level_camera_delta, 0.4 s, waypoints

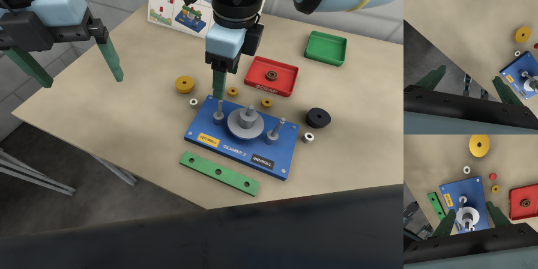R 50 269 287, 1 100 -1, 42 0 91, 72. L -205 218 243, 0 100 0, 99 0 13, 110. Camera 403, 0 86 50, 100 0 0

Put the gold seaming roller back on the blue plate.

R401585606501500500500 L500500500
